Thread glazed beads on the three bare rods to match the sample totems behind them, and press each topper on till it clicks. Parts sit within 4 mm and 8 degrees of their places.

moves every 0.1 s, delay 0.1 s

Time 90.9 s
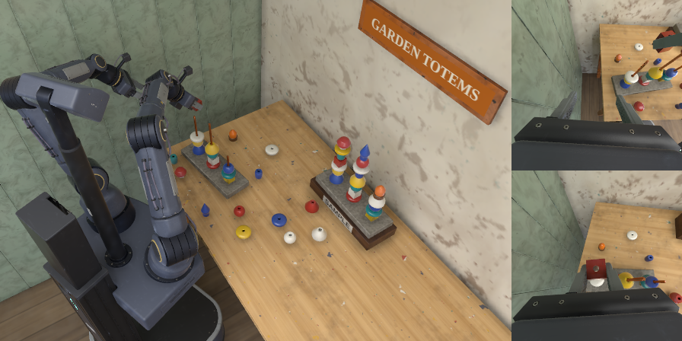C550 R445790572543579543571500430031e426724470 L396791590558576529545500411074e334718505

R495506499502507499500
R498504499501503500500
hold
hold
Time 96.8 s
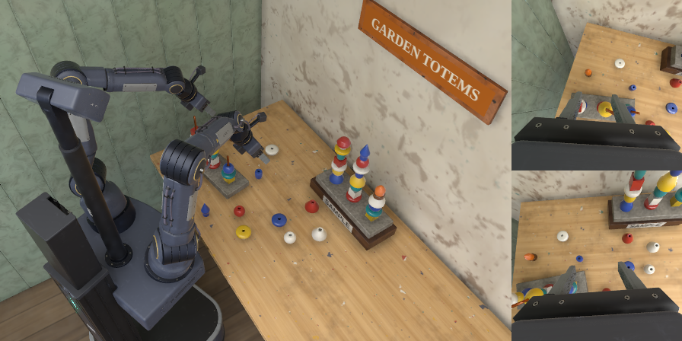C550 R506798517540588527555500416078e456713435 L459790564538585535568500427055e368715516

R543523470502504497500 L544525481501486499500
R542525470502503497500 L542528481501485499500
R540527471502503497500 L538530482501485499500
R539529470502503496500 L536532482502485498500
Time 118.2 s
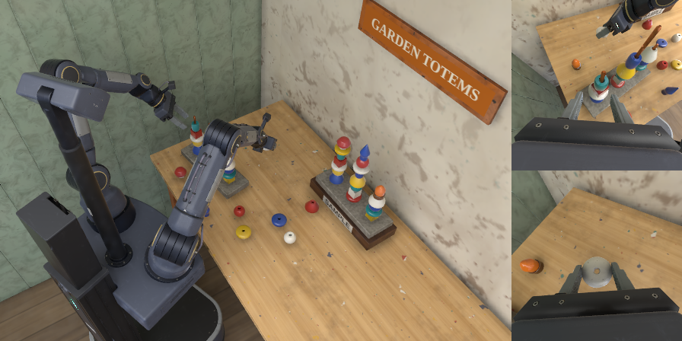C550 R510838571525578557591500459054e476742484 L432812574563578500500500400051e355720526

R471452486499496500500 L497506524
R469452487499496500500 L507512529
R467452488499496500500 L516517533501500501500
R465454489499496501500 L526522532
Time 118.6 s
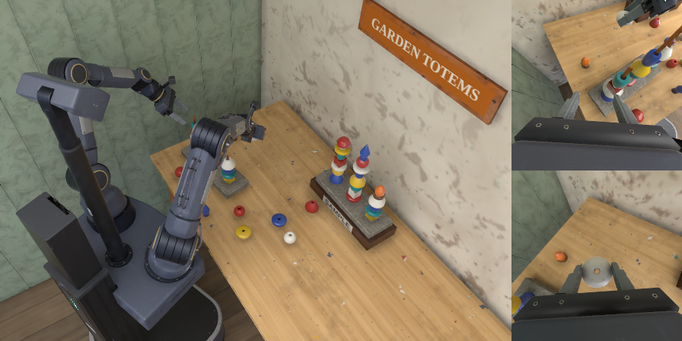C550 R498818565522579558593500464054e469729471 L433816585563578499500499400062e358722532

R464456489500495500500 L534524528
R461456488500494500500 L541526523500501500500
R459459488500494500500 L544526517e538527525
R456462487501494500500 L547527509501501499500e538527520
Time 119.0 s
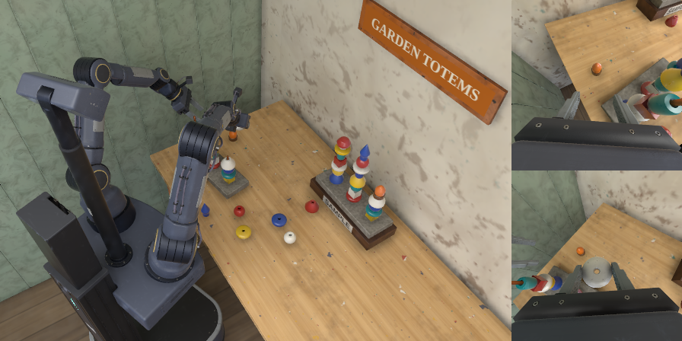C550 R483800561518579559596500471054e463720458 L447826597562578498498499400062e370732546

R455467486502493500500 L547526502
R457475486501493500500 L542524496
R462484488500494500500 L535519493500499499500
R471493491500496500500 L524514493
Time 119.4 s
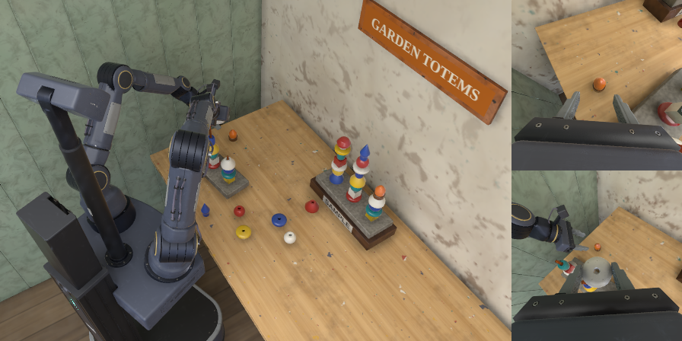C550 R465788556512578561598500480054e458715447 L465837598562578498497500400062e385742553

R481498494 L514508494501499500500
R491500497 L506504496
hold
hold
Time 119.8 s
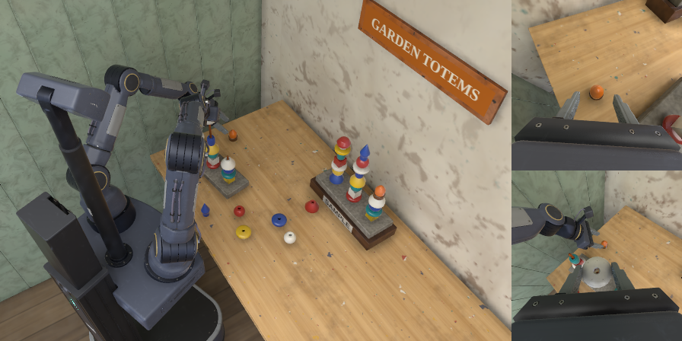C550 R458788554511578562598500483054e456715444 L470841596563578499499500400062e390746553

hold
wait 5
R499505498 L503505499
R499511498 L507513499
R499515498 L511524498
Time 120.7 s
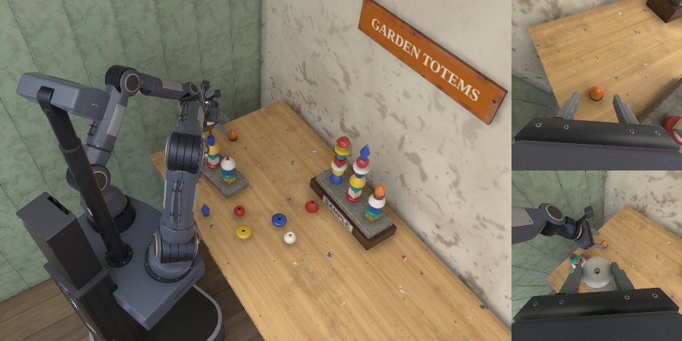C550 R458789554511578562598500483054e456715444 L471842596563578499499500400062e390746554

R500515498 L513529499
R500519499 L511527499
R500525498 L509519499500500499460
R499526499 L505510499500500499460
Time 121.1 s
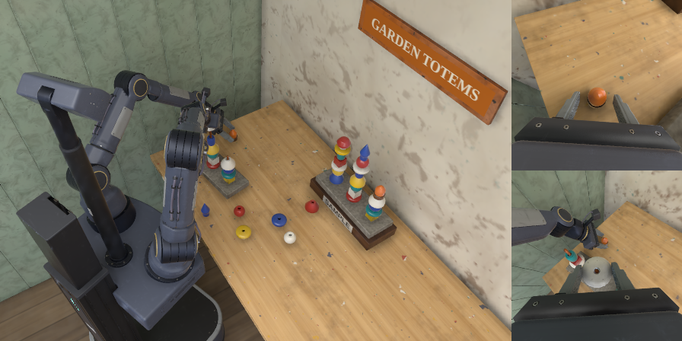C550 R458797554511578562598500483054e455715447 L476854596563578499499500400062e395755557

R499525498 L502505499500500500460
R499521499 L501501499500500500460
R500516499501500500522 L500500499500500500460
R499510499
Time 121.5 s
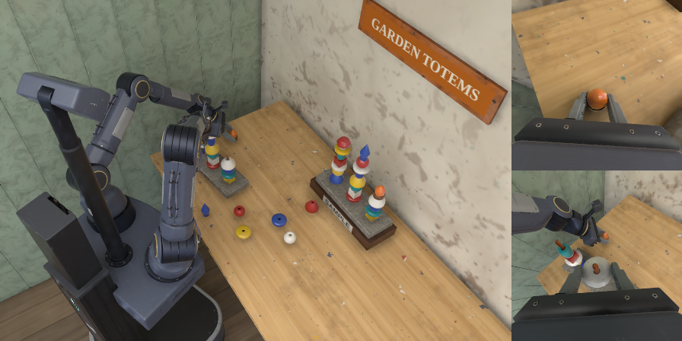C550 R458807554511578562598500483054e453716453 L477856596563578499498500400037e396757559

R500505498
hold
hold
hold
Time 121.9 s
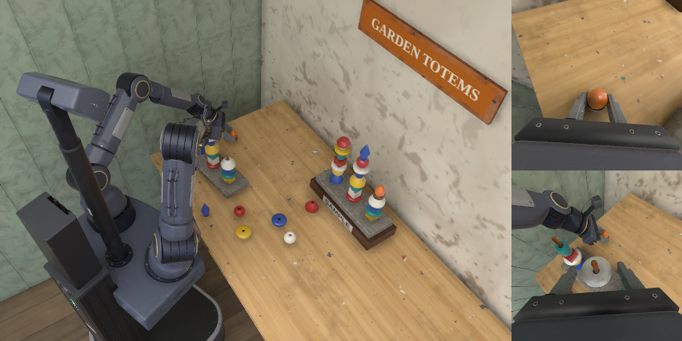C550 R458809554511577562598500483076e451716454 L477856596563578499498500400037e396757559

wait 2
R499492499500499500500
R499484499499498500500
R500477498499496500500
R502476496499493500500
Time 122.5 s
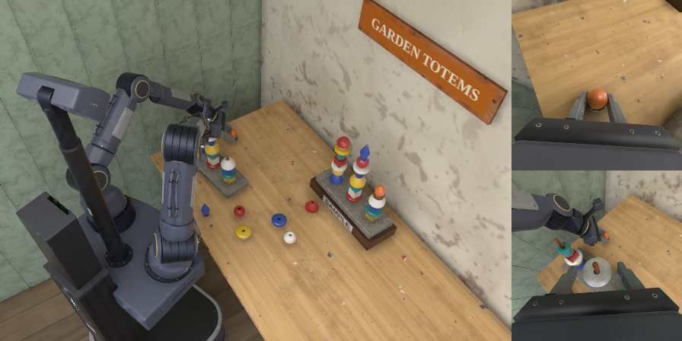C550 R458806554510578562599500484076e453716452 L477856596563578499498500400037e396757559

R504479494499490500500
R505484491498487500504 L500499499
R507492489497486500500 L500493498
R508498487498486500500 L500484497500500501500
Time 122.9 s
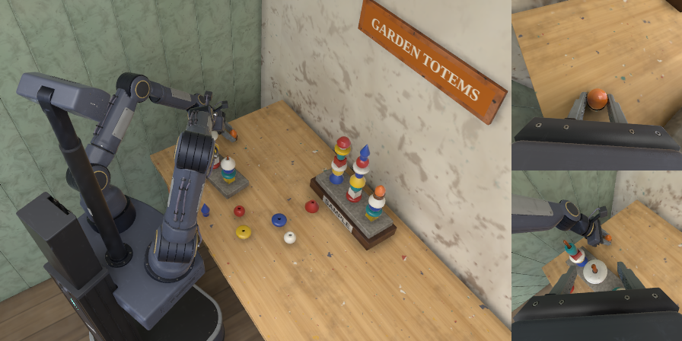C550 R459798552502579561600500497076e463716446 L477856596563578499498500400037e396757559

R509504484498485500500 L500469495501500502500
R510508481498485500500 L500456492501500503500e504470477
R512512480498485500500 L499447488500499503500e503464470
R513514479499485500500 L498446485499497503500
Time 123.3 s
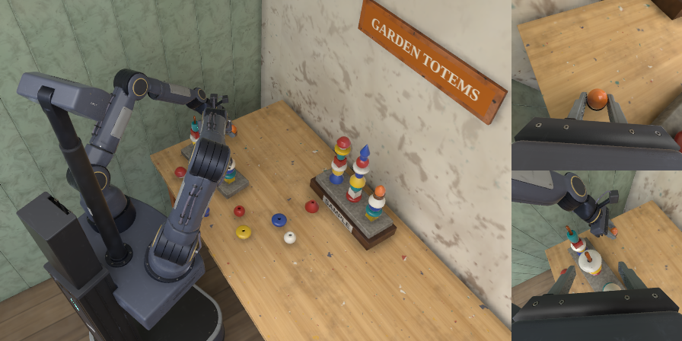C550 R463799546489581557598500518080e472719441 L477845594561579500499500400037e396749553

R514516477499485500500 L498446482500495503500
R514518475499485499500 L498447479500494504500
R514520473499486499500 L498450474500494503500
R515522472499486499500 L498453469500495502500
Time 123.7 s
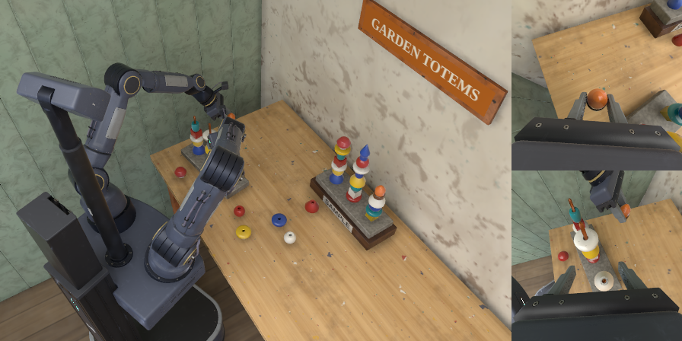C550 R469806537478582553592500539080e479721436 L476823587557582503505500400037e395734538

R517524469500485500500 L499457462500495501500
R517525467500485500500 L501464458500495501500
R517526464500485500500 L502473454500495500500
R518527462500484500500 L502480451500495498500
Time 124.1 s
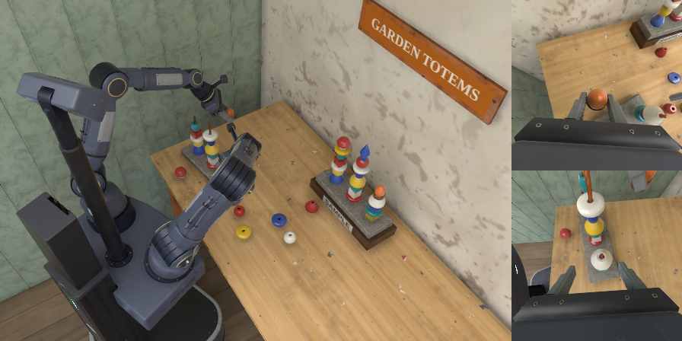C550 R476816524468582547582500557080e486725431 L476805573555583507513500401037e389723523

R518529458501483501500 L501490449500495497500e489486467
R518529456501483501500 L501497451500495497500
R517529454501484501500 L501503454501494496500
R517529452501484501500 L499507458501493496500
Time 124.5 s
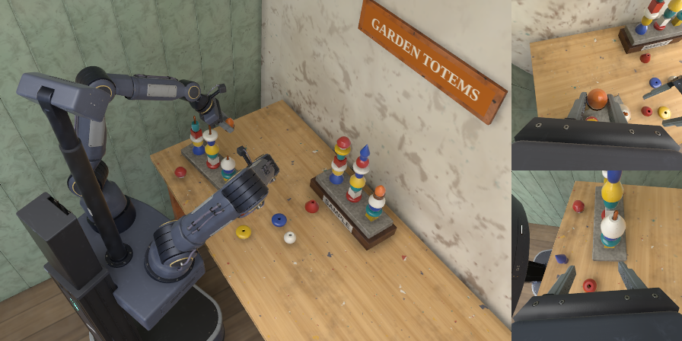C550 R484827508457581539567500574080e494731426 L477800553557581512520500402037e384716509

R514527452502484502500 L496510464501492497500
R512526452502485502500 L495511470500492498500
R507523457501489502500 L495509478500494499500
R503519463500492502500 L495506486500496500500
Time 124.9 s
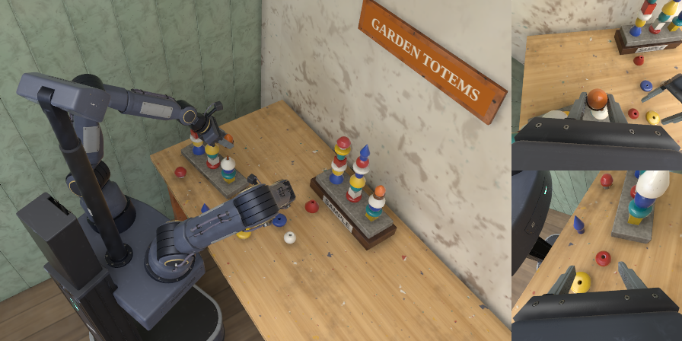C550 R491839488446579530549500587080e501737419 L477804537559578519531500405037e383714497

R499514474500495501500
R497509484
R497505493
hold
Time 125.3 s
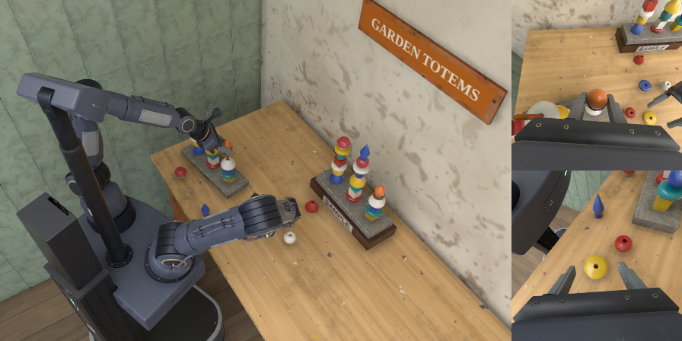C550 R491846476443578526542500591080e503740415 L476806533559578521534500406037e384714493

hold
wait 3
R498499501 L498499500
hold
hold
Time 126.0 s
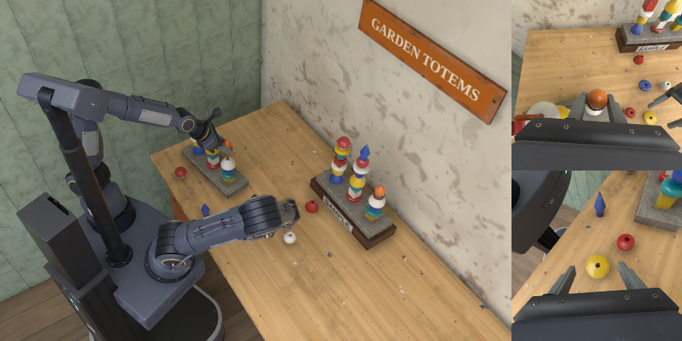C550 R491846475443578526542500591080e503740415 L476806534559578521534500406037e384714493

R499499500
hold
R499500500 L498500500
R497505502 L498505500
R494511503 L498512500500500499500
R493512503 L499516500
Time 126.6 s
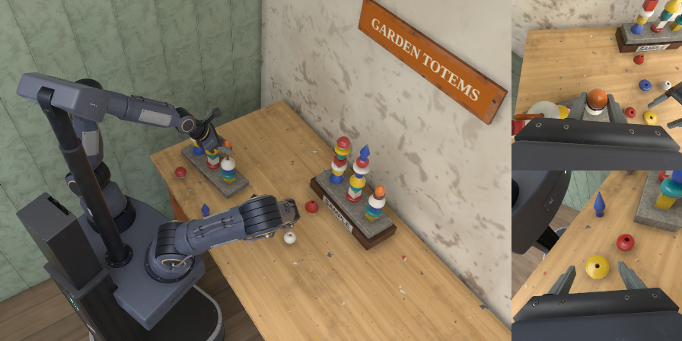C550 R491847476443578526542500591080e504741415 L476807534559578521534500406037e384714494

R494511502 L498517500
R494512502 L498514500
R493513502500500500460 L498511500
R495510502500500500460 L499509500
